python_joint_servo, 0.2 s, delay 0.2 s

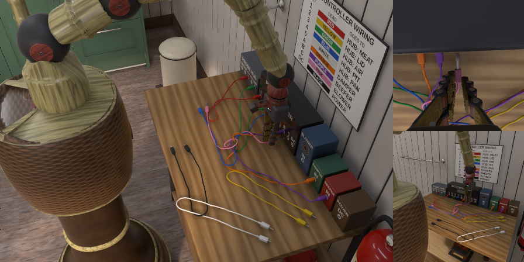R joints 8 64 1 89 0 26 -8, 670 -88 57, 0 0 -100, 1 -100 0, 12. Torso joints 409. Base. Camera 160 -952 1088, 19 68 -71, 96 -29 -3
arm.servo_j([0.138, 1.119, 0.022, 1.548, -0.007, 0.450, -0.137])
arm.gripper.move(0.012)
torso.move(0.409)
base.move(0.000, 0.000, 0.000)

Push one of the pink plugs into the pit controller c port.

arm.servo_j([0.139, 1.138, 0.013, 1.514, -0.008, 0.476, -0.147])
arm.gripper.move(0.000)
